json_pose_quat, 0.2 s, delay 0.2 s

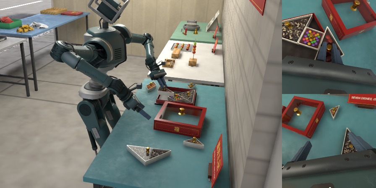R 388 -439 207, 63 33 -70, 47 -88 1, 110. L 400 126 122, 58 -47 -66, -61 -79 2, 15. Base. Camera 658 -1761 903, -20 89 -41, 97 23 3
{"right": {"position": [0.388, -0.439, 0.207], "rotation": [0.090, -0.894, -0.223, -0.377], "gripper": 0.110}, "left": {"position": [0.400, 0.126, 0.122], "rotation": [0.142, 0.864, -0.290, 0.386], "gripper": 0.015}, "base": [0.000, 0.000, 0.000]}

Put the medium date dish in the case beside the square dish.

{"left": {"position": [0.404, 0.126, 0.095], "rotation": [0.136, 0.864, -0.289, 0.389], "gripper": 0.000}}
